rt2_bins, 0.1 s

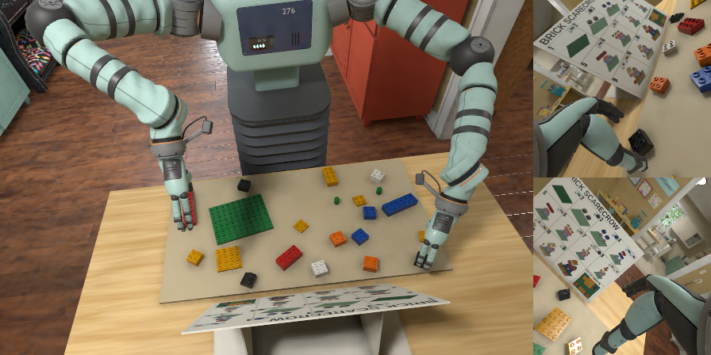R 516 -237 1033, 0 0 -100, 100 0 0, 81, tips 13 -10 103, 18 89 104, 3 90 105. L 582 282 847, -1 0 -100, -84 54 0, 68, tips 13 1 104, 18 -80 105, 3 -79 105. Base. Camera 965 -72 1594, -67 0 -75, 9 99 -8

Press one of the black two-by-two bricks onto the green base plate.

0 128 128 128 128 128 128 0 128 128 128 128 128 128 128 128 128 128 129 125 128 128 127 40 128 128 128 128 128 128 128 128 128 128 128 128
